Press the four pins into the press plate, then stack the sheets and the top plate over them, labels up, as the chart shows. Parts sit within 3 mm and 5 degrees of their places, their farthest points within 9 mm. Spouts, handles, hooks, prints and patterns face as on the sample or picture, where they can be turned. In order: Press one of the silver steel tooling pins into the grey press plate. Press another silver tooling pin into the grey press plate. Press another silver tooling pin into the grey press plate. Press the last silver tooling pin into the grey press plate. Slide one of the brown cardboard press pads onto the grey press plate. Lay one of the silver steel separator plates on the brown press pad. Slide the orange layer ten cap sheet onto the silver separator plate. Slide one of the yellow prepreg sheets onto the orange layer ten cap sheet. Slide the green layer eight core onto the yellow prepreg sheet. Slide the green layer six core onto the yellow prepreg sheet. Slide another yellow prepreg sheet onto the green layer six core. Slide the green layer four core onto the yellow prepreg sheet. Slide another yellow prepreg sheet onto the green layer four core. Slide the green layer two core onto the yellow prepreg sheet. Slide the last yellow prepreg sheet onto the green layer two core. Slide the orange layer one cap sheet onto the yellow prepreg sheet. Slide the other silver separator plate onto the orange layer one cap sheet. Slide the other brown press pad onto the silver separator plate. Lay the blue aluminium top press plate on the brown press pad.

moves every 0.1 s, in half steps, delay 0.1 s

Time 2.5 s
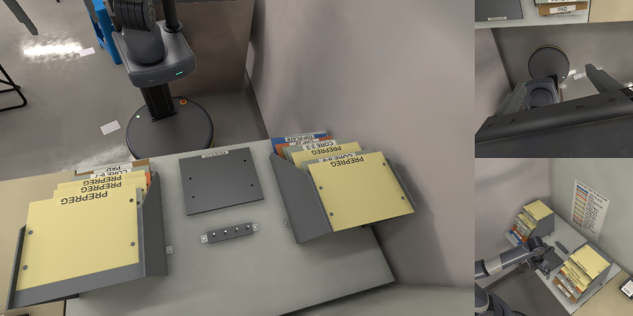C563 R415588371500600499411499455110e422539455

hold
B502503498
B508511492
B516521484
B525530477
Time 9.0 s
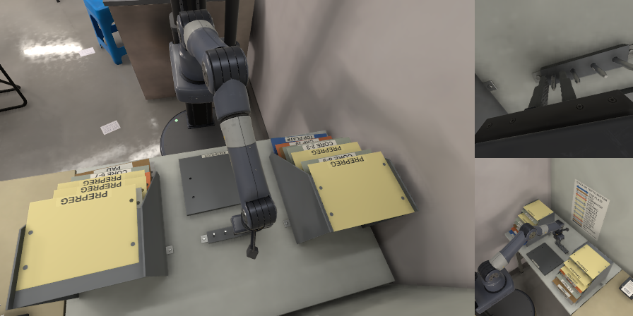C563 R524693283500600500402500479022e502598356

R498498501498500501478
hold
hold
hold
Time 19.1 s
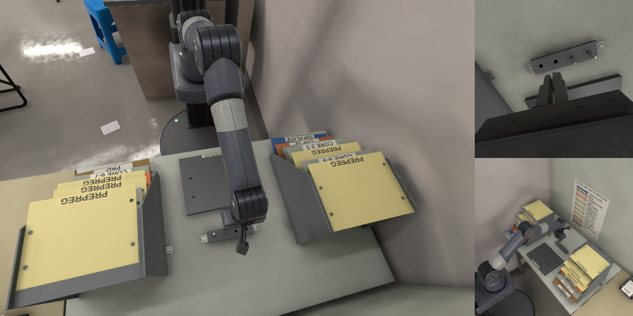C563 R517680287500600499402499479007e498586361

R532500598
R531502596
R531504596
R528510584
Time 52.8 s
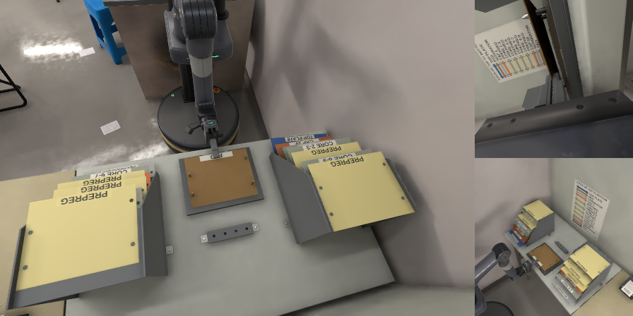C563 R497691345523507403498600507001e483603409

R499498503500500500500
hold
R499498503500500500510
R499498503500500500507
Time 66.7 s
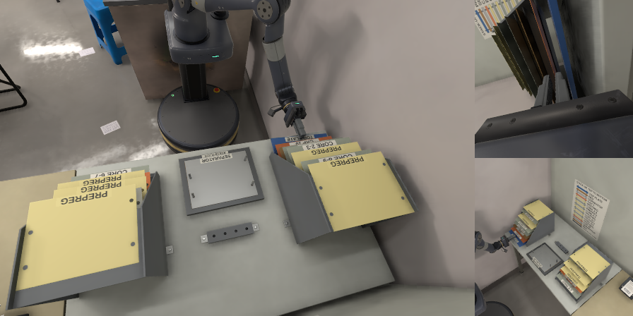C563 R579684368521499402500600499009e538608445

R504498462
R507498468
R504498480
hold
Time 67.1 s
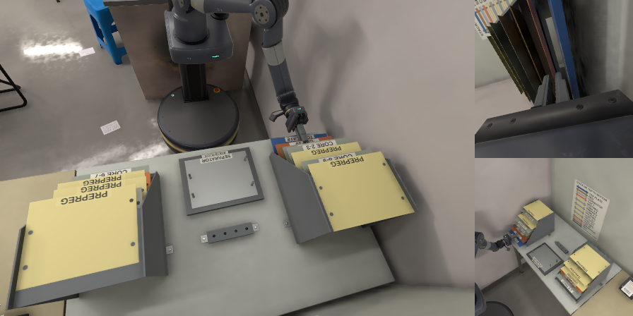C563 R581683360521499402500600499009e536610442

R498498501
R498496501502500499491
hold
hold
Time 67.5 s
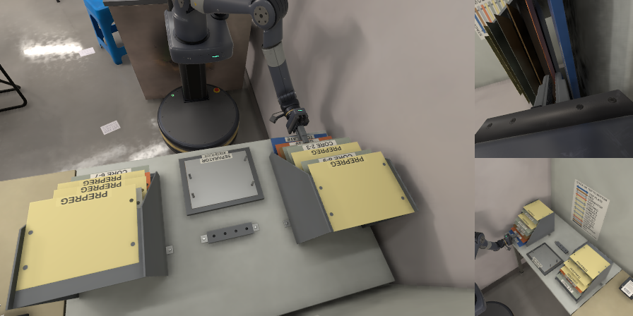C563 R581683359521500402500600500008e536610441

hold
R498498505
R493494521497498499500
R489490541
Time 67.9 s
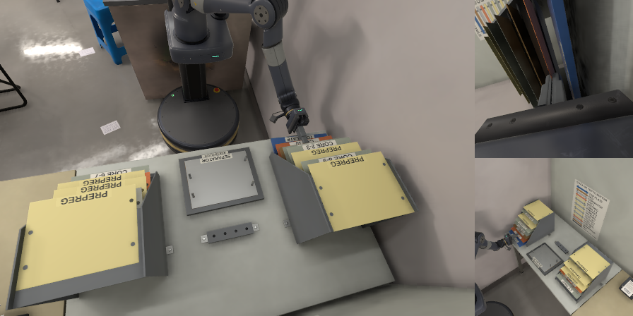C563 R581684360521500402500600500000e536610442

R481490567497500499500
R476494587
R473496600
R473496600
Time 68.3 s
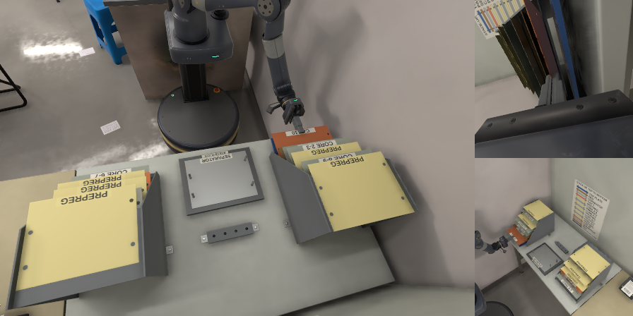C563 R577683374522499402500600499000e539605448

R474496602
R472496603
R467496601
R458496587498500501500
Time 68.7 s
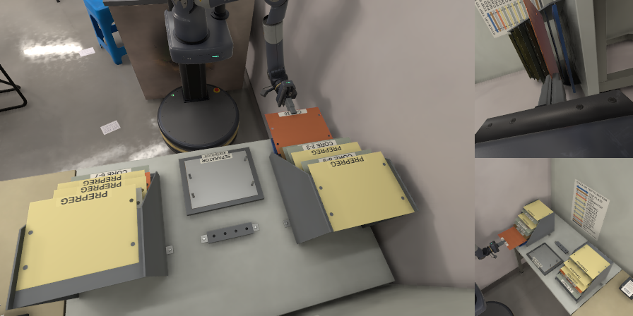C563 R572682396522499402500600499000e544600461

R434496548
R411496501
R399496471
R399496462
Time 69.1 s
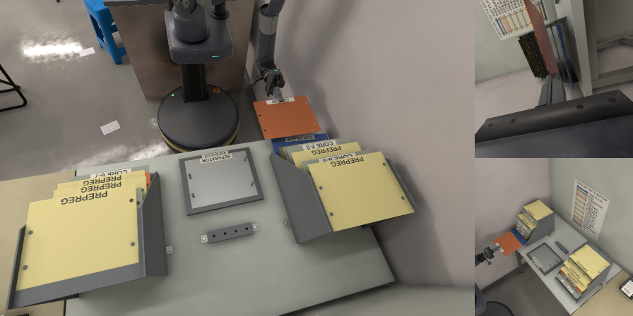C563 R559682407522499403500600499000e545598465

R402496459
R405496460
R402496459500500500500
R402496459
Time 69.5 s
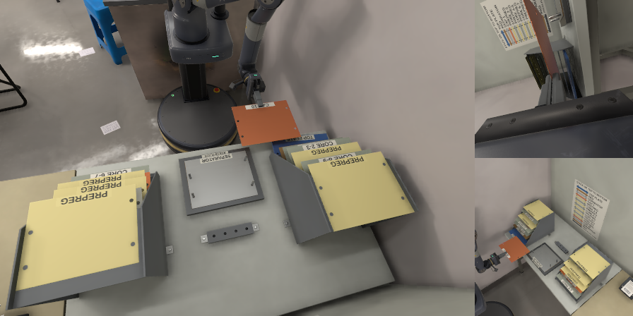C563 R537681398522499403500600499000e537599448

R404498453
R412498447
R419498435497500499500
R429498423
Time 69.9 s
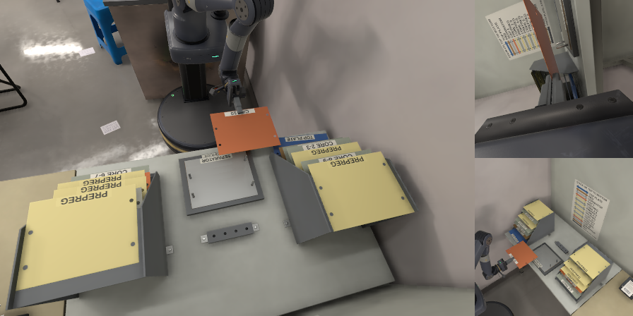C563 R517681388523499403500600499000e519601427

R444500412
R457498407
R467500405
R471502405
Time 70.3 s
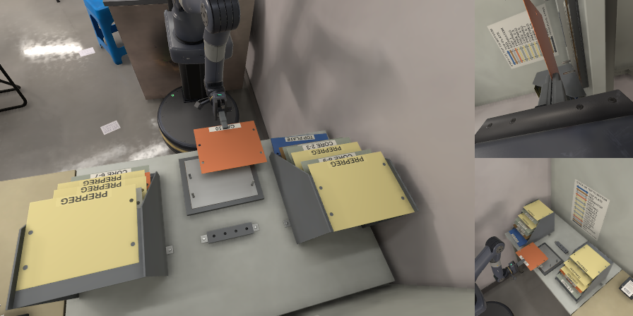C563 R504681369523498403500600498000e496599414

R477500416
R480500427
R487500451
R491498473
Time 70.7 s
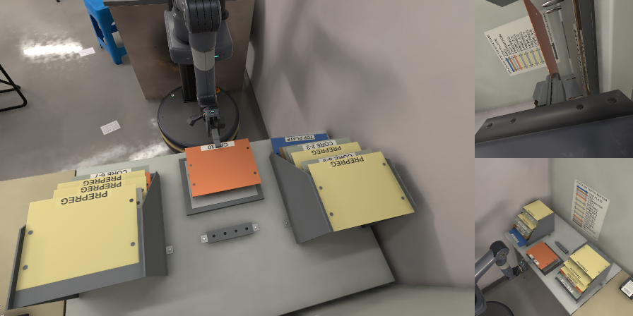C563 R498682350523498403500600498000e484599411

R495498489500500500500
R498498496
hold
hold
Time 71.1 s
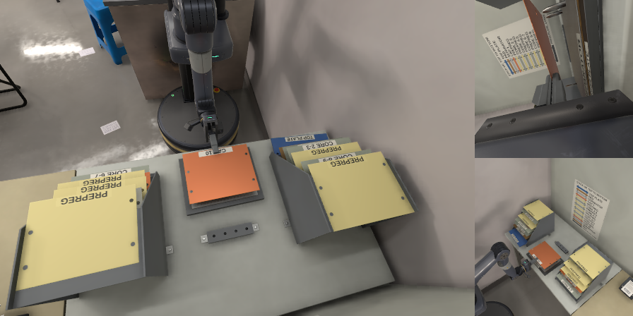C563 R497682346523499403500600499000e483599410

hold
hold
R502498504
R503498505
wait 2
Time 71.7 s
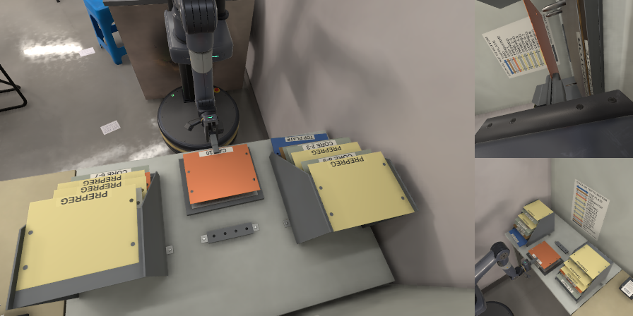C563 R498682346523499403500600498000e483599410

hold
R500500500500500500500
R499504498
R500514500500500500500
R498522501
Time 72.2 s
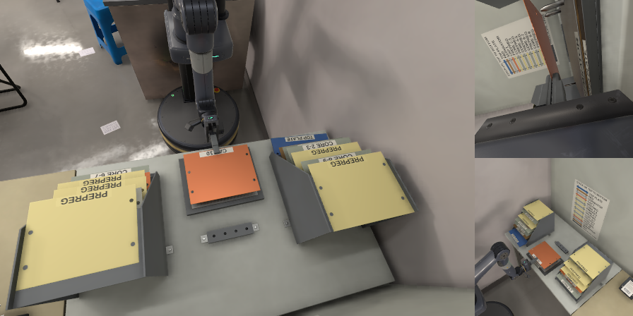C563 R498683346523499403499600499000e483599410

R498524501503500501500
R498524501508500503500
R499524503510500502500
R499520503507500501500
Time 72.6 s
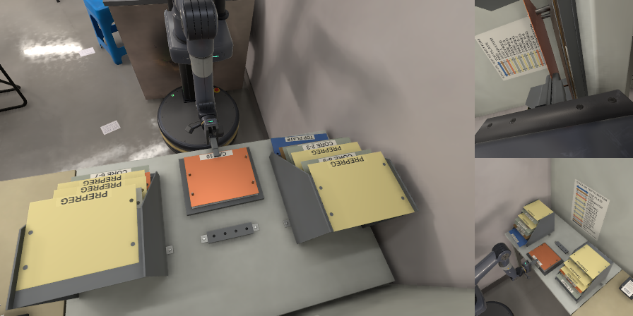C563 R498689345523504403498600503000e483603409

R499512503505500502500
hold
hold
hold
R499498503500500500510
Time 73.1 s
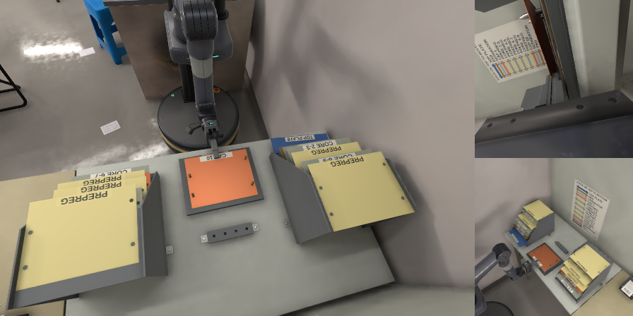C563 R498691345523507403497600506000e483603409

R499498503500500500507
hold
hold
R496498511
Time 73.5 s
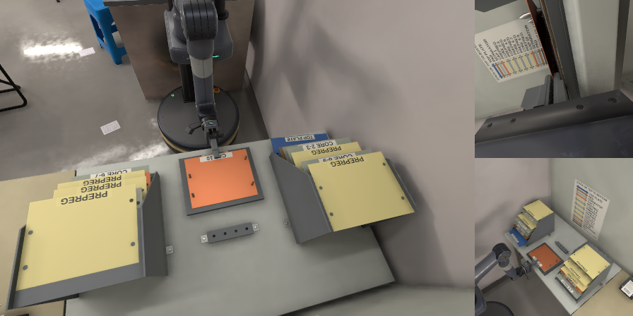C563 R498691345523507403497600506004e483603409

R492496529
R483494542499500498508
R472488547
R451478528
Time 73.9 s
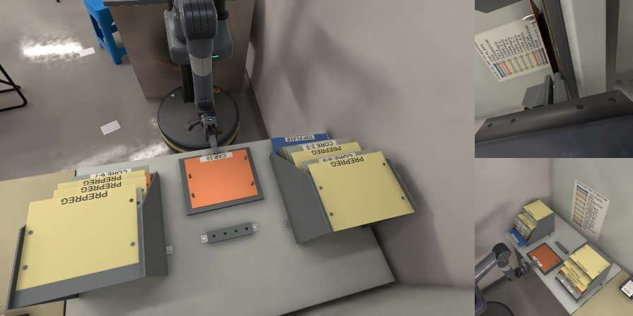C563 R496691351523507403498600506010e483603409

R426468489
R411462463497500499500
R406460457496500500500
R410460457
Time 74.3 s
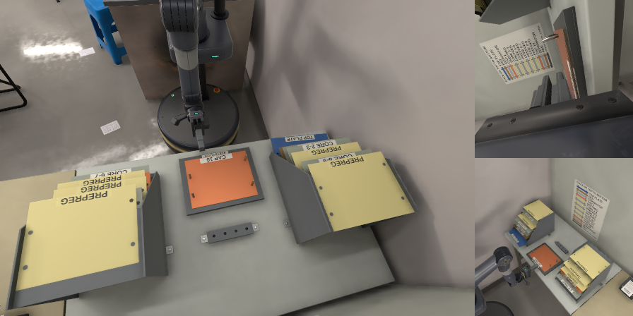C563 R481684350523506403498600505012e468597409

R407460456497502499500
R408460458
R407460456497500499500
R407460456497500499500
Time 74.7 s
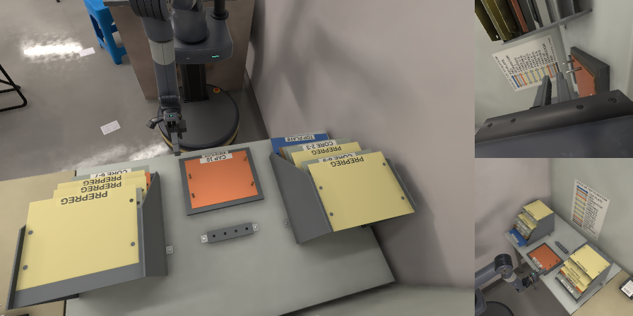C563 R462676341522504403498600504012e451591412

R408460458497500499500
R410460457497502499500
R407460456497502499500
R410466457497500499500
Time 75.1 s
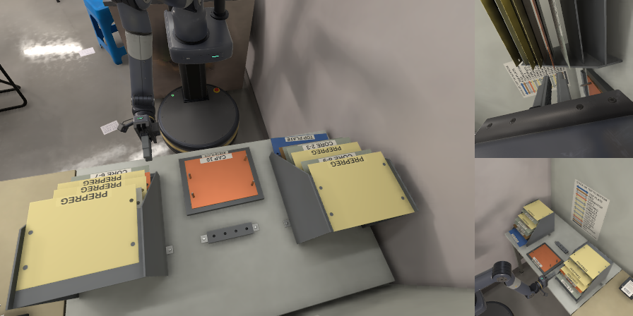C563 R441668331522502403499600501012e438588417

R409472455497500499500
R416480456
R433488464
R456494475
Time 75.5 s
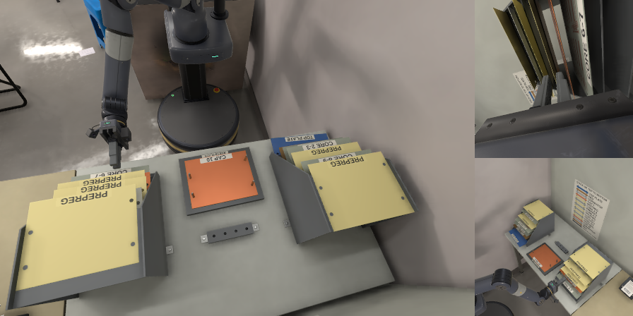C563 R421662321523500403500600500012e429591419

R482498491
hold
hold
hold
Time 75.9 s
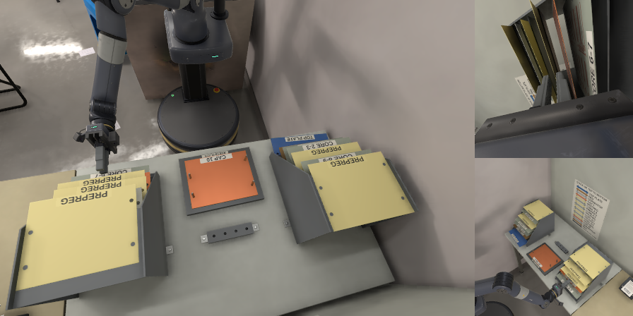C563 R415661318522500403499600500012e426594419

hold
hold
R503498501
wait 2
R501498502
hold
R502498499
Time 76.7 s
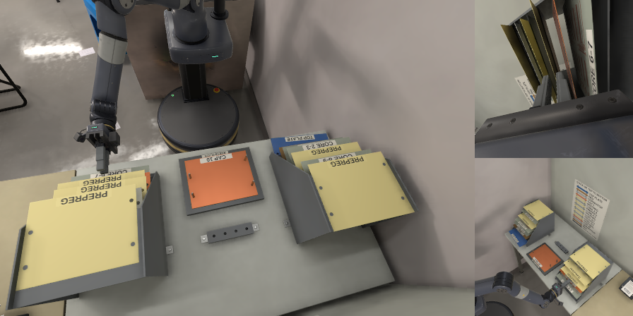C563 R416661317522500403499600500012e426594419

R505498487
R508498471
R509498464
R508498467
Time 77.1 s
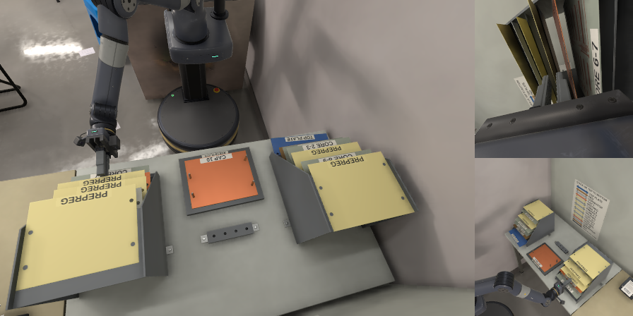C563 R417661313522500403500600500012e427595418

R506498481
hold
hold
R499498503500500500488
hold
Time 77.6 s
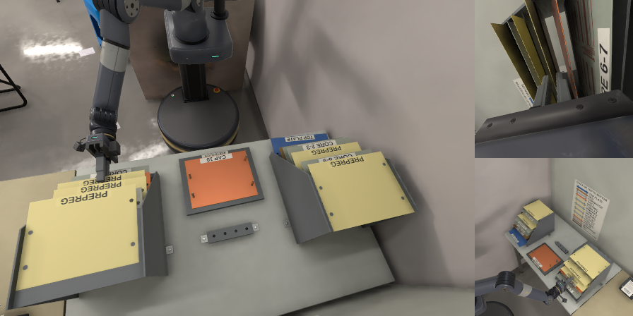C563 R418661309522500403499600500012e429598416

hold
hold
R500496504
R496494520497500499500
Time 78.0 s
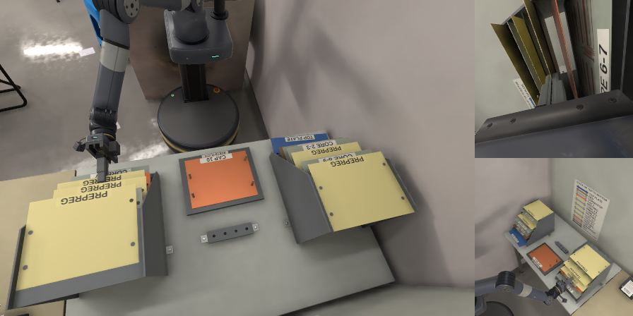C563 R418662309522500403500600500000e429598416

R492490542
R485492570
R482494591
R480496601
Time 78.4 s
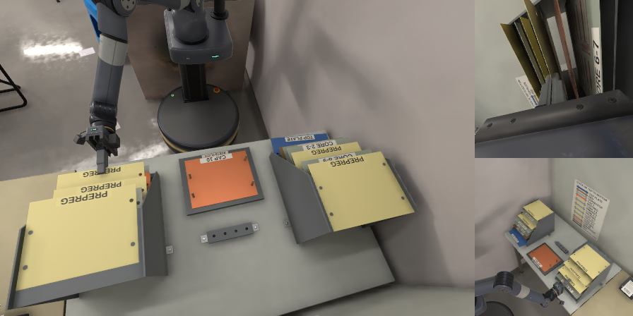C563 R416660318522499402500600499000e426593419

R479496604
R478496604
R483496602
R506498595
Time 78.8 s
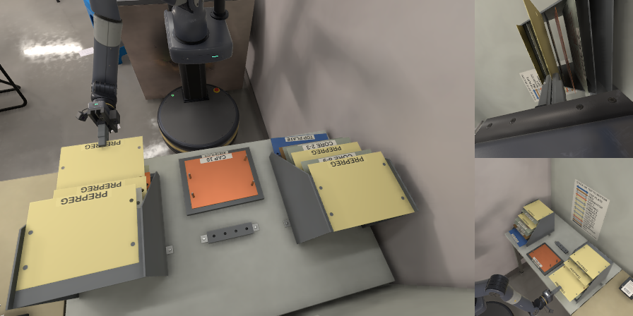C563 R411660340522499402500600499000e420585428

R536498583
R570498553
R594498523
R610498511498498501500
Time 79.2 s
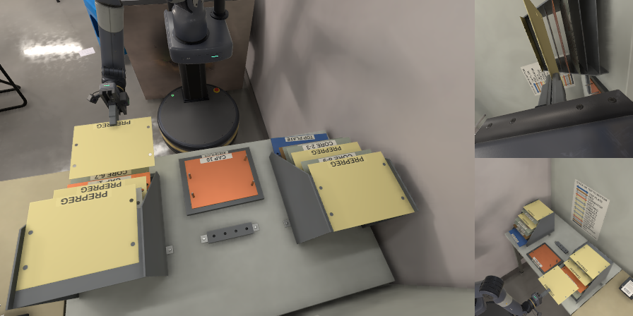C563 R418660357522499402500600499000e420579432

R610500511
R608500512
R607498510
R607500510
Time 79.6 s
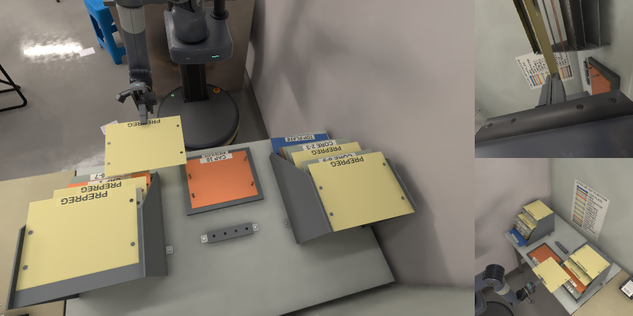C563 R442660359522499403500600499000e434577426

R605504506
R603512501
R601522493
R596534482
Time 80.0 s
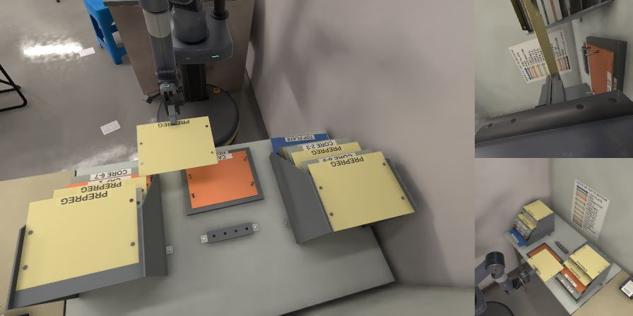C563 R465661359522499403500600499000e453578420

R591544473498498501500
R582552467
R575556461
R563552465
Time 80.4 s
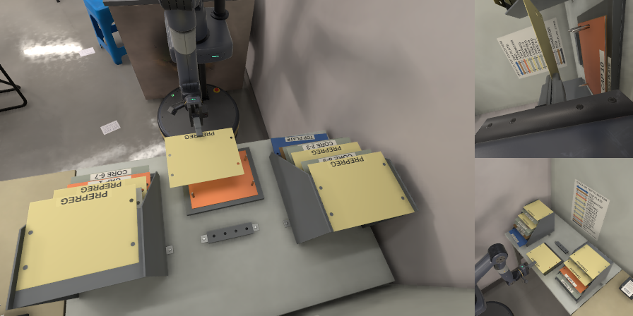C563 R485671353523498403499600498000e472588413

R549544474
R535530481
R521516488
R509506496
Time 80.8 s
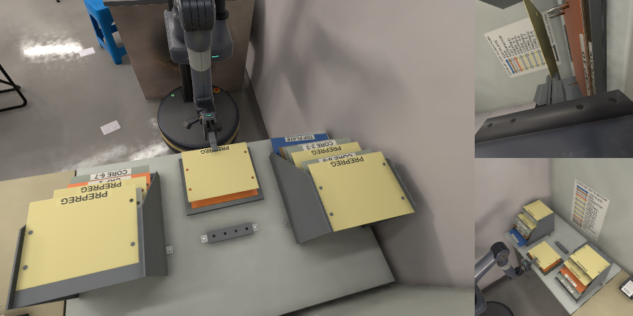C563 R497681346523498403499600498000e482598410

hold
hold
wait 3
R496498502
R496498500
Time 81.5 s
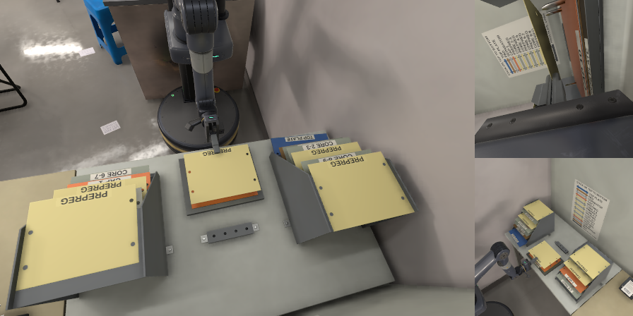C563 R498682346523498403499600498000e483599410

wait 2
R499498503
hold
R499500503
R498504501502500499500
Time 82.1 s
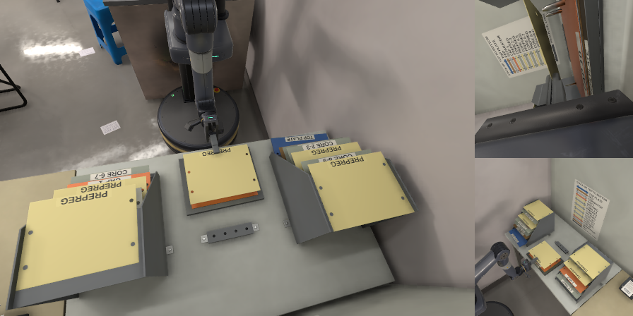C563 R498682346523498403499600498000e483599410

R498510501
R499516503
R499522503501500502500
R498522501505500502500
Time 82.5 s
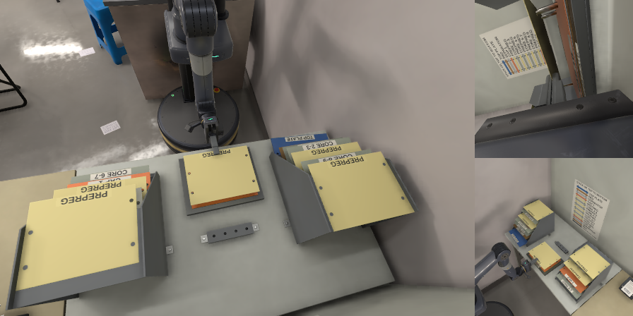C563 R498685346523500403500600500000e483601409

R498522501508500503500
R498520501510500502500
R498514501507500501500
hold
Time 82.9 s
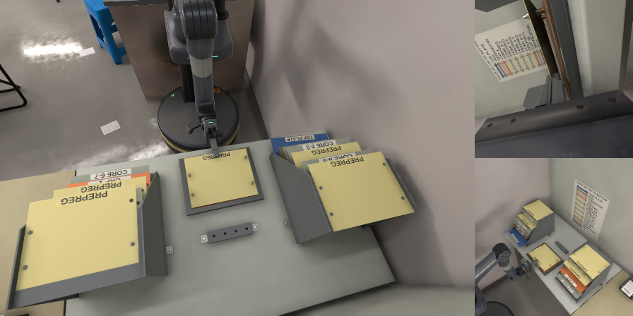C563 R497690345523506403498600506000e483603409

R499500503
hold
hold
R499498503500500500510
R499498503500500500507
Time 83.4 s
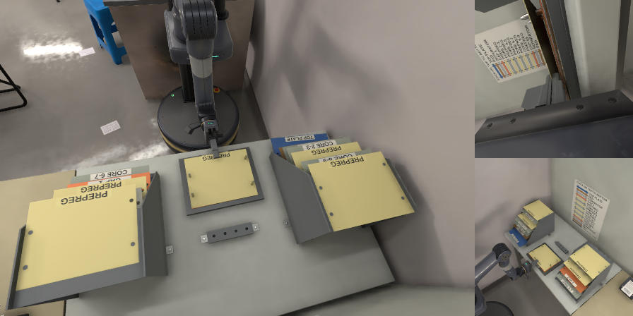C563 R497691345523507403498600506001e483603409

hold
hold
R496498511
R492498529
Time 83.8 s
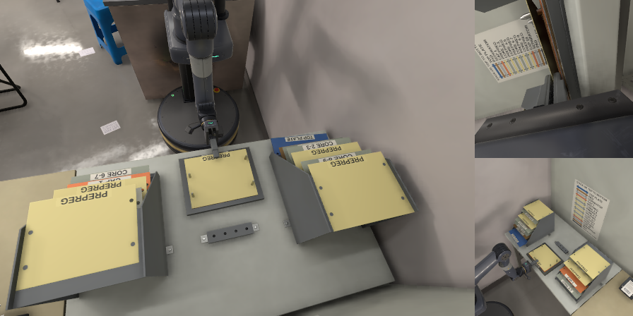C563 R497691346523507403497600507004e483603409

R493490541500500500508
R500480545
R519464526497500499500
R546446489
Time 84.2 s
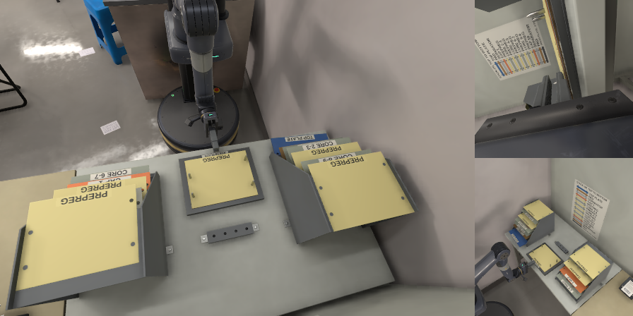C563 R497688354523507403497600507012e484601410

R562436463497502499500
R567430454496502497500
R569430455496500497500
R568432456497500499500
